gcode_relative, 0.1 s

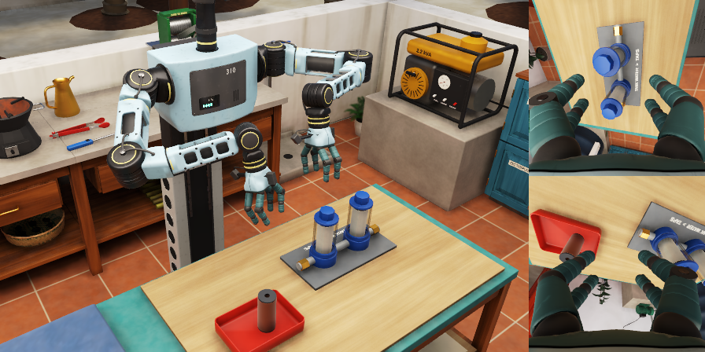R 492 -84 252, 28 10 -95, -34 94 0, 53, tips 19 -35 131, 19 34 131, -19 34 131, -19 -34 131. L 467 121 299, 25 -7 -97, -96 8 -25, 80, tips 19 48 131, 19 -48 131, -19 -48 131, -19 48 131. Base. Camera 1387 -754 1065, -69 50 -53, 58 81 1

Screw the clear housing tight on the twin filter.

M2
